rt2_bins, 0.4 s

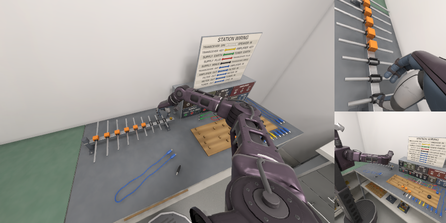R 559 -246 985, 0 0 -100, 72 69 0, 31, tips 12 18 104, 20 61 105, 5 61 105, -8 33 56, -17 33 50. Base. Head -28 42. Camera 126 -40 1453, 65 -35 -67, -47 -88 0

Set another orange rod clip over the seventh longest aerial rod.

0 128 128 128 128 128 128 158 128 128 128 128 128 128 128 128 128 128 128 128 128 128 128 121 78 85 128 128
